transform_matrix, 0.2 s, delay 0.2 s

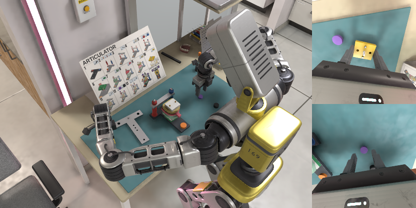R 368 -169 60, -1 0 -100, -1 -100 0, 44. L 472 350 33, 0 0 -100, 93 -36 0, 55. Base. Camera -203 657 1138, 48 -43 -77, -67 -74 -1
right matrix: 1.000 -0.009 -0.006 0.368 -0.009 -1.000 -0.003 -0.169 -0.006 0.003 -1.000 0.060; gripper: 0.044
left matrix: 0.364 0.932 0.003 0.472 0.932 -0.364 0.002 0.350 0.003 0.002 -1.000 0.033; gripper: 0.055
base: 0.000 0.000 0.000

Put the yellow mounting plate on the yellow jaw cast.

right matrix: 1.000 -0.009 -0.006 0.368 -0.009 -1.000 -0.003 -0.169 -0.006 0.003 -1.000 0.061
left matrix: 0.476 0.880 0.003 0.462 0.880 -0.476 0.002 0.318 0.003 0.002 -1.000 0.066; gripper: 0.045
